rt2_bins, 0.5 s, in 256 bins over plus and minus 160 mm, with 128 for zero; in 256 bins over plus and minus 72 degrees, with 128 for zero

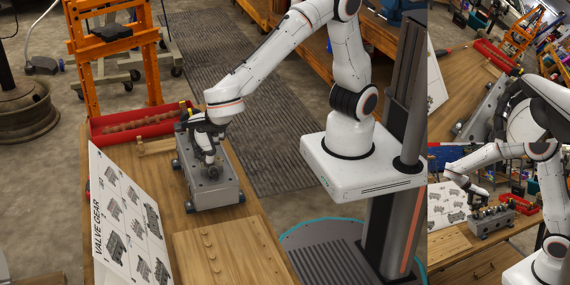R 558 87 152, 1 0 -100, 9 -100 0, 0, tips 24 54 155, 29 78 157, 9 62 93, -14 58 83, -30 58 75. Base. Camera 758 1172 958, -17 -81 -56, -97 24 -5

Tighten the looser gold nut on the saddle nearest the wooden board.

0 129 129 128 127 128 51 255 128 130 127 128 127 127 128 128 127 128 129 127 128 128 128 128 128 128
